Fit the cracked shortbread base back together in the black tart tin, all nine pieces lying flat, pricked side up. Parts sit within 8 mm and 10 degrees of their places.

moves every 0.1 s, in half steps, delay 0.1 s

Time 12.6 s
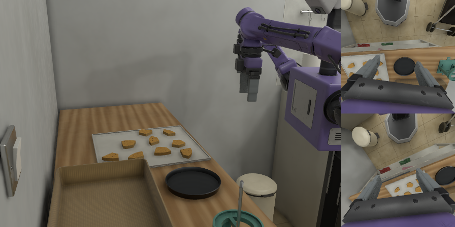C518 R574564582500600500503500400094e609525657 L563568513500600500503500400094e616526449

hold
B505500505
B516500518
B532501537
L492504496 B547502555
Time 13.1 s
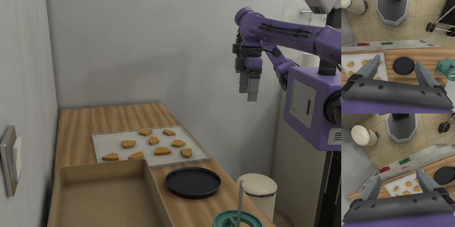C518 R569564579499600500507500400094e599525655 L561567509499600500508500400094e615526447

R486504493 L488506493 B558503566
B562504570
B560504568
B552503559
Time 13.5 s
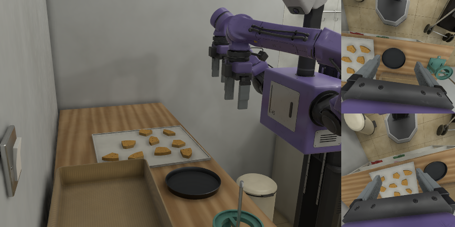C518 R541565558501600500526500403094e558525639 L546568487500600500526500403094e614526438

B540502544
B524501526
R506498506 L506496506
R508498508 L506496508
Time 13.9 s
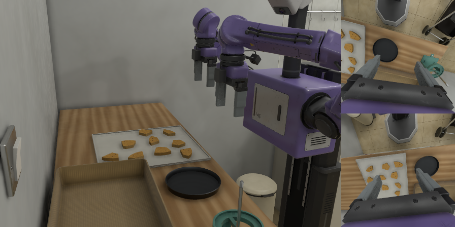C518 R530565546501600500534500406094e540525628 L541568476500600500534500406094e613526433

hold
R504498504
hold
hold
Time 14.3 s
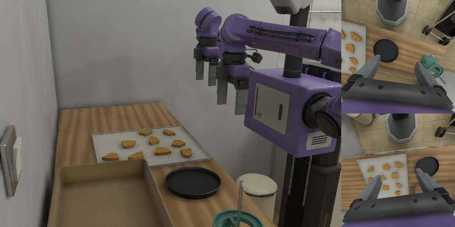C518 R531564547500600500534500406094e541525629 L542568478500600500534500406094e612526434

hold
hold
R492510508500506500500 L520494503e507510490
R479526517500516500500 L540492502e519518479
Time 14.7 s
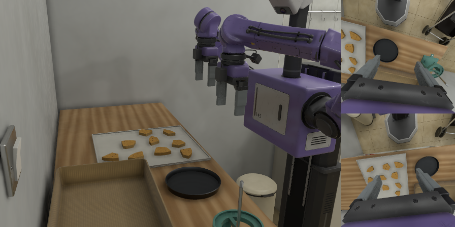C518 R531564548500600500534500406094e541525629 L543568478500600500534500406094e613526433

R459552530500530500500 L576484504e538530466
R448570545500540500500 L604478507e552538459
R439590559500552500500 L629472510e560546457
R431602572500560500500 L633470509e558548461
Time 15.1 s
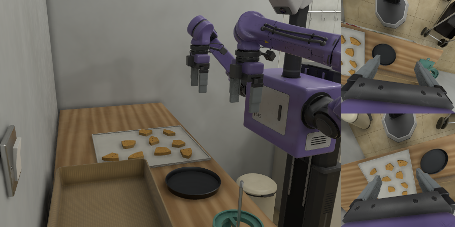C518 R523575554500600500513500401094e539531636 L558564478499600500534500406094e620532427

R426614582500566500500 L617474508e547542470
R426620588500570502500 L590480505
R431622594500570502500 L558488505
R435622597500572502500 L534492504
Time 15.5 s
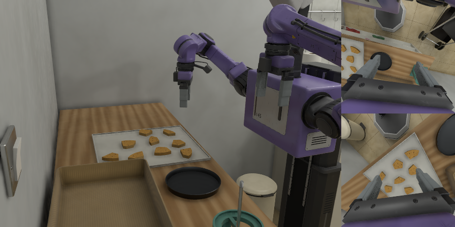C518 R513592566500600500479500402094e538540644 L573561479499600500534500406094e626538423

R441620599500570500500 L518496503
R447620601502570500500
R457612596502564500500 L502500500
R464598588502558502500
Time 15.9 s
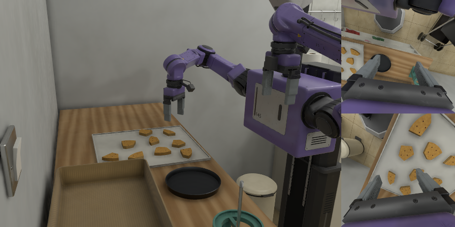C518 R502615585501600499438500421094e543559658 L577560480500600500534500406094e629539423

R474578571502546502500
R481558555502534502500
R488536537502522502500
R493520520500514502500
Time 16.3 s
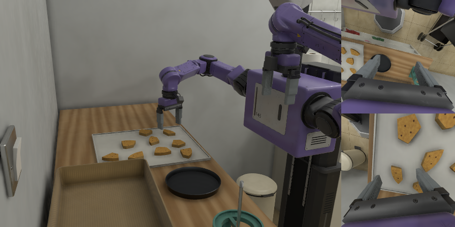C518 R499626595500600500422500438094e547569663 L577560480500600500534500406094e629539423

R497508510
R498504504500502500500
hold
hold
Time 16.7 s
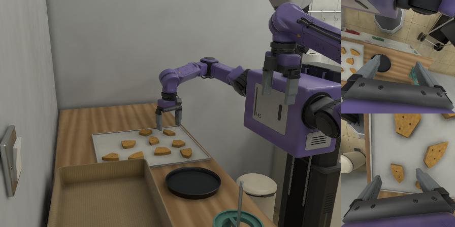C518 R498627596500600500420500440094e548570664 L577560480500600500534500406094e629539423

hold
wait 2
R502506498500500500460
R506514498500500500460
R506524498500500500460
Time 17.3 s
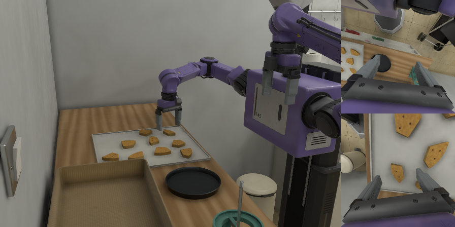C518 R498628596500600500420500440077e548570664 L577560480500600500534500406094e629539423

R504528500500500500482
R500526500
R500520500
R500512500
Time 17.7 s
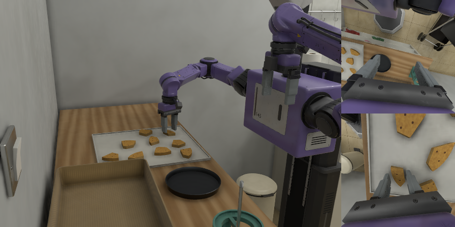C518 R499632596500600500420500440043e548571664 L577560480500600500534500406094e629539423

hold
hold
hold
R500500500500500500497
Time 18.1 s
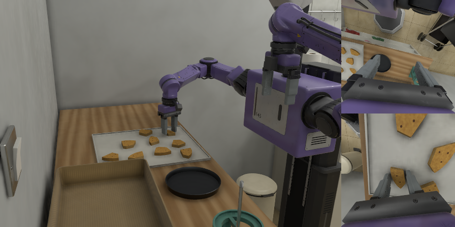C518 R499633596500600500420500440043e548571664 L577560480500600500534500406094e629539423

R500500500500500500496
hold
R500498500500500500497
hold
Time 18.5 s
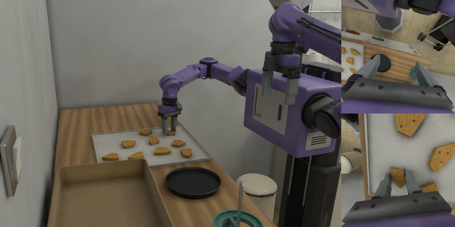C518 R499633596500600500420500440036e548571664 L577560480500600500534500406094e629539423

R500498500500500500497
R500500500
R500500500500500500497
hold
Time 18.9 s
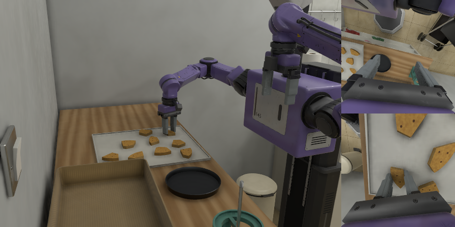C518 R499633596500600500420500440033e548571664 L577560480500600500534500406094e629539423

hold
R500498500500500500496
R500486500500500500508
R500472498500502500500
R503460486500508500500
R506458468502518500500
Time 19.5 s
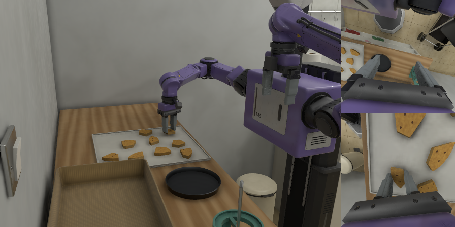C518 R499630596500600500419500441033e548570664 L576560480500600500534500406094e629539423

R511462439502532498500
R516472413502546498500
R520482383500560498500
R525490363498572498500
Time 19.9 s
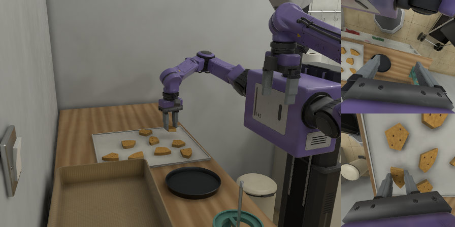C518 R501624583501600502408501461033e539559656 L577560480500600500534500406094e629539423

R528496346498580496500
R530500338498586496500e416464378
R530500336498586496500e421480370
R530500334496588496500e433488367
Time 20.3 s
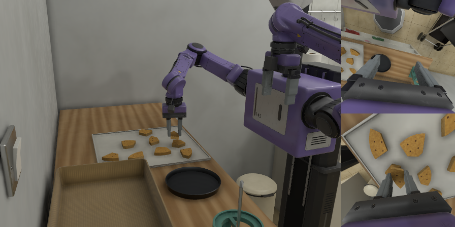C518 R505624561503600502400503501033e529551641 L577560480500600500534500406094e628539423

R530500334494586496500
R530500334494588496500
R530500334496588498500
R530500334496588498500
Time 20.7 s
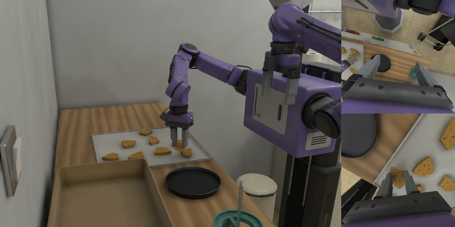C518 R510624530505600498416505555033e517549612 L577560480500600500534500406094e628539423

R530500334496588498500
R528502334494586498500
R528504334494586498500
R526506339494584500500
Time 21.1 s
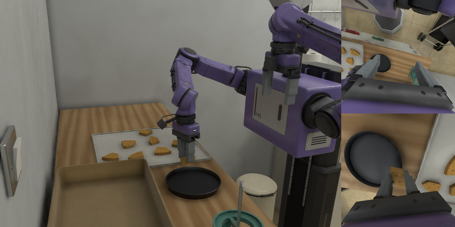C518 R515624503504600494453507588033e516552588 L577560480500600500534500406094e628539423

R524510349494580500500
R521512367494572502500
R517516393494558500500
R510516421494544502500
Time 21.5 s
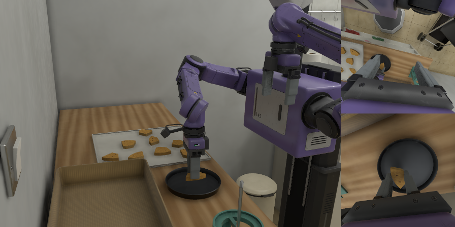C518 R519626479501600491494509599033e522557567 L577560479500600500534500406094e628539423

R505514450496528500500
R501510472498516502500
R499506486
hold
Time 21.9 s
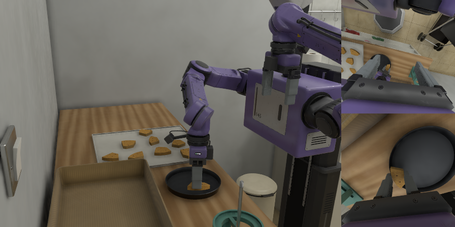C518 R520628472499600490506510599033e525559561 L577560480500600500534500406094e629539423

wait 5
R500502502
R500506504
R500510504
R500514504
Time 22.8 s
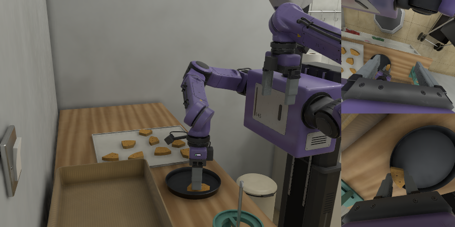C518 R520629472499599490506510599033e525560561 L577560479500600500534500406094e629539423

R500514502
R500514500
R500514500
R500512500
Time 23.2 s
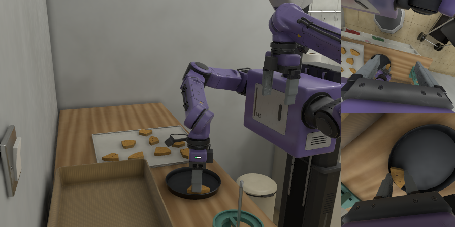C518 R520631473499599490506510599033e525561560 L577560480500600500534500406094e629539423

R500510500
hold
hold
hold
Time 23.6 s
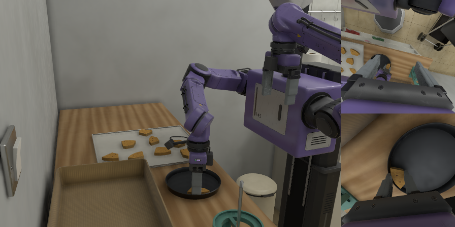C518 R520633473499599490506510599033e525562560 L577560480500600500534500406094e629539423

R500500500498500500540
hold
hold
hold
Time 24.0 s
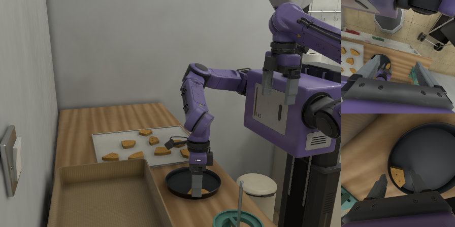C518 R520633472499599489506511599073e524562561 L577560480500600500534500406094e629539423

hold
R500490502
R500478502
R500466510
R499460524502496500500
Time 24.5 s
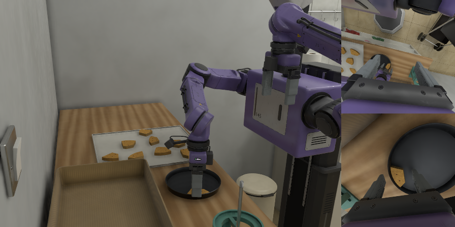C518 R520631473499599489506511599073e524560561 L577560479500600500534500406094e629539423

R499464550504490500500
R496470576504484500500
R493482608506478500500
R493488633506474500500
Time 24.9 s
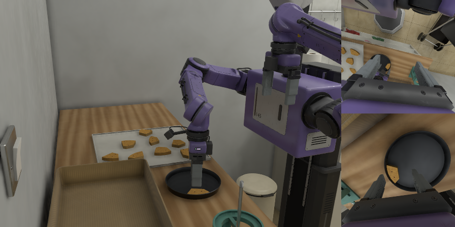C518 R519625481499600491501509600073e520555571 L577560479500600500534500406094e629539423

R492494651508470500500
R492498661508466500500
R490502663508466500500
R490508665508466500500
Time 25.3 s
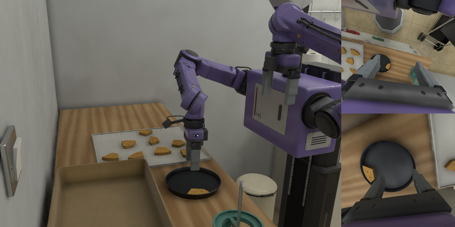C518 R518624506500600494483506598073e516550594 L576560480500600500534500406094e629539423

R492512657508468500500
R493518643508470502500
R494520618508476502500
R495522592506482502500
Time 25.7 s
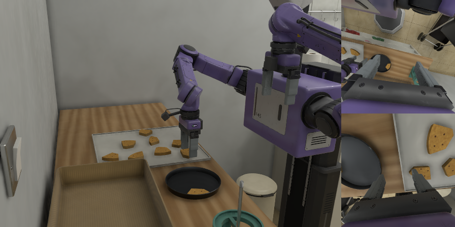C518 R516626531500600497465503594073e517550616 L576560480500600500534500406094e629539423

R495522562506486500500
R498518538
R499512520
hold
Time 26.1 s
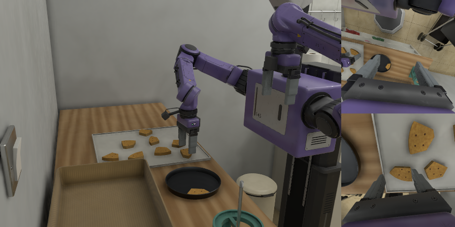C518 R516629542500600499458501591073e519551623 L577560480500600500534500406094e629539423

hold
hold
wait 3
R500504500500498500500
R500510500
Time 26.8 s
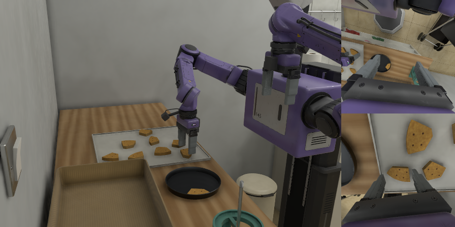C518 R516629542500600500458500591073e519551623 L577560480500600500534500406094e629539423

R500516500
R500518498
R500516498
R500512500
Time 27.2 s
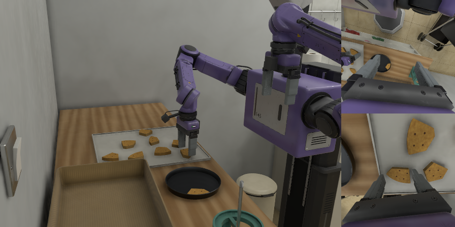C518 R516632542500600500457500591073e518552622 L577560480500600500534500406094e629539423

R500508500
hold
hold
hold
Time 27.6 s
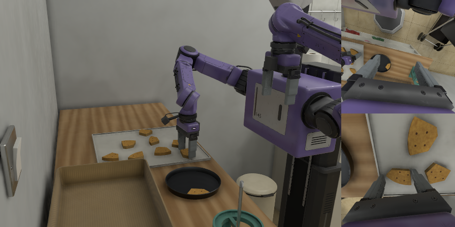C518 R516633542500600500457500590073e518552622 L577560480500600500534500406094e629539423

R500500502500500502497
R500500502500500502496
hold
R500500500500500500497
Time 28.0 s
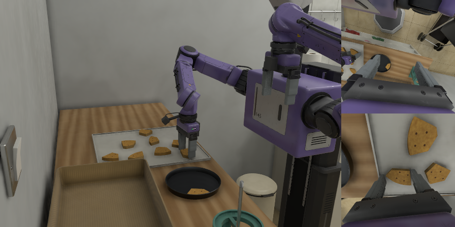C518 R516633542499600500457500590069e518552622 L577560480500600500534500406094e629539423

hold
R500500500500500500497
hold
R500500500500500500497
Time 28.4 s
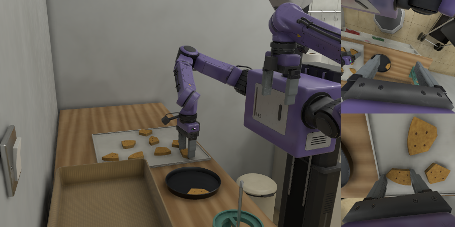C518 R516633542500600500457500590064e518552622 L577560480500600500534500406094e629539423

hold
hold
R500496500500500500496
R500484500500500500508
R502470498
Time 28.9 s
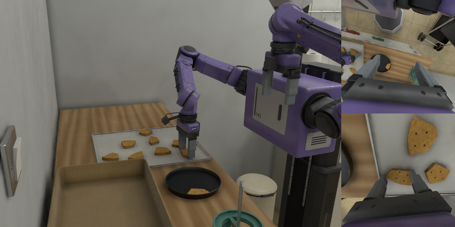C518 R516633542500600500457500590063e518552622 L576560480500600500534500406094e629539423

R505460486500502500500
R509458472498504498500
R515464445498508498500
R520472421496512498500
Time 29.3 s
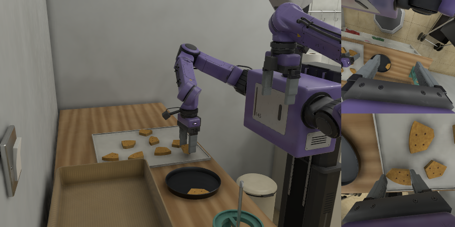C518 R517626538500600499459501591063e519549620 L577560480500600500534500406094e629539423

R529482394496516498500
R534490376494518498500
R537496364494520498500
R539500358492522498500
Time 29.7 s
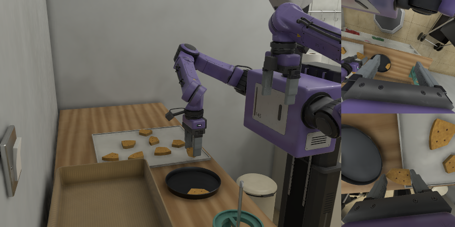C518 R522624519501600497469503595063e516549602 L577560480500600500534500406094e628539423

R541502356492522498500
R541506358492522498500
R537510368492520498500
R532512382492518500500
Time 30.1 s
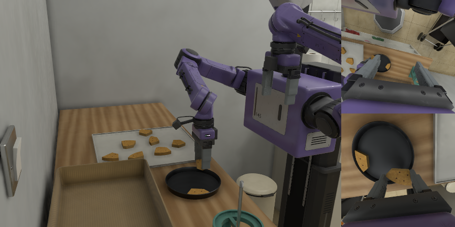C518 R528624496502600494481506598063e518552581 L577560480500600500534500406094e628539423

R523516407494516500500
R516516429494512500500
R510514455
R505510474496504500500
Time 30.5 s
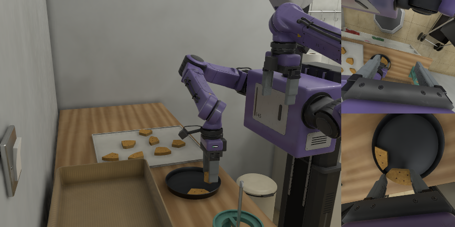C518 R532627482501600491488509599063e521556569 L577560479500600500534500406094e629539423

hold
R502502496
hold
R500500500
hold
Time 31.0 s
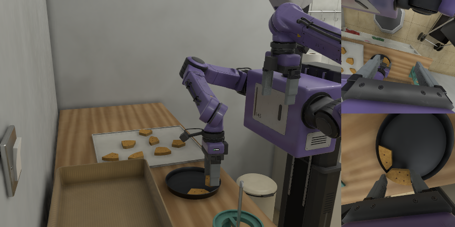C518 R532628480501600490489510599063e522556568 L577560480500600500534500406094e629539423

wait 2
R500502500
R498506500
R498512500
R498514502
R500514502
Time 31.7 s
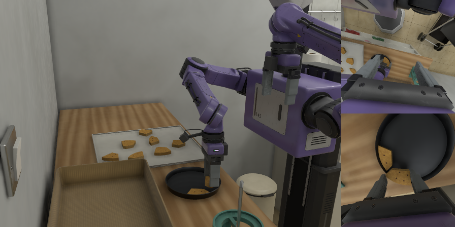C518 R532629480501600490489510599063e522557567 L577560480500600500534500406094e629539423

R500514502
R500514500
R500514500
R500512500
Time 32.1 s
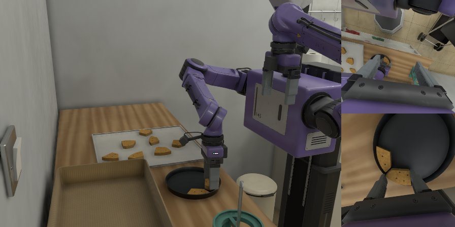C518 R532631481501600490489510599063e521558567 L577560480500600500534500406094e629539423

hold
hold
R500500500
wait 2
R500500500500500500512
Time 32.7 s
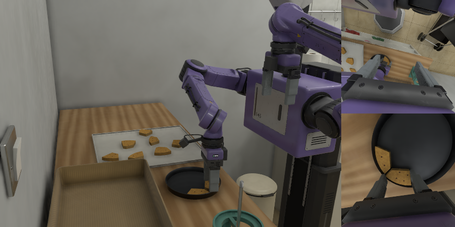C518 R532633481501600490489510599063e521559567 L577560480500600500534500406094e629539423

hold
hold
hold
R500496500
R500484500
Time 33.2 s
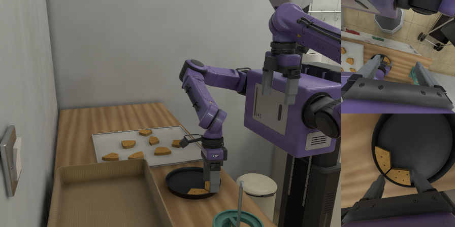C518 R532633480501600490489510599075e521559567 L577560480500600500534500406094e629539423

R498470504
R491460514502506500500e503470514
R481460529502514500500
R468466550502526500500
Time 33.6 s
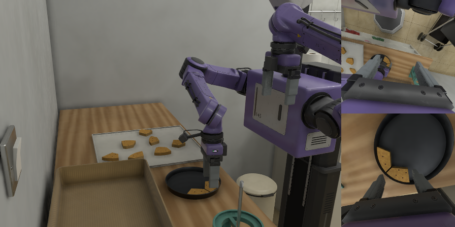C518 R531627482501600491492509599075e521555569 L577560479500600500534500406094e629539423

R456476572502536500500
R441484595504548500500
R429492612506556500500
R422496622506562498500
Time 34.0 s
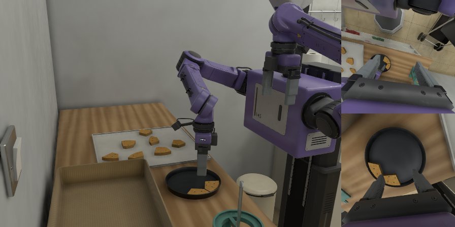C518 R522624496498600492517508598075e518551582 L577560480500600500534500406094e629539423

R418498628506566498500
R418500630506568498500
R419500632506568498500
R418504630506566496500
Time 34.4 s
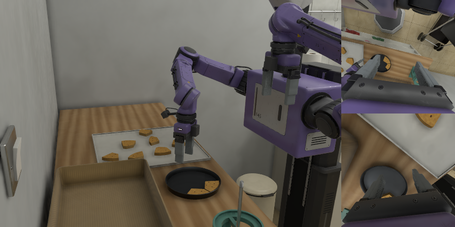C518 R509624518498600496552505585075e516550602 L577560480500600500534500406094e629539423

R420508626506564496500
R426516618506560496500
R435520603506554498500
R448522583504542498500
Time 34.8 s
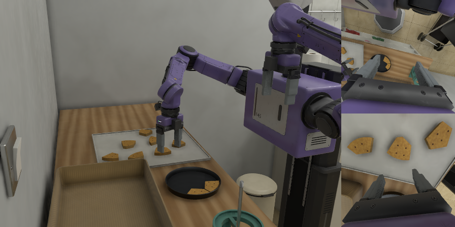C518 R496626538499600499579501561075e517552618 L576560480500600500534500406094e629539423

R463520560502530498500
R478518539502520498500
R487514523
hold
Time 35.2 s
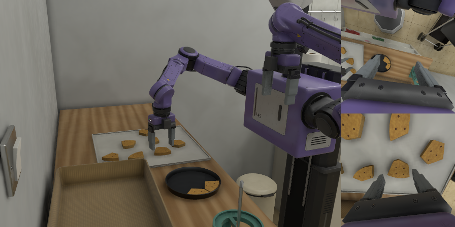C518 R491629546500600500587500549075e518554623 L577560480500600500534500406094e629539423

hold
hold
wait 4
R500504500500502500500
R500510500
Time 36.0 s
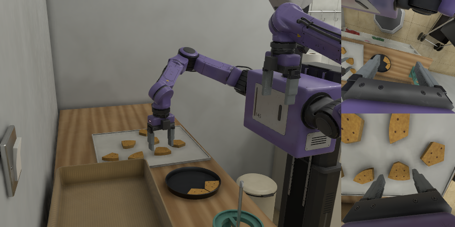C518 R491629547500600500587500549075e518554623 L577560480500600500534500406094e629539423

R500516500
R500520500
R500518500
R500514500
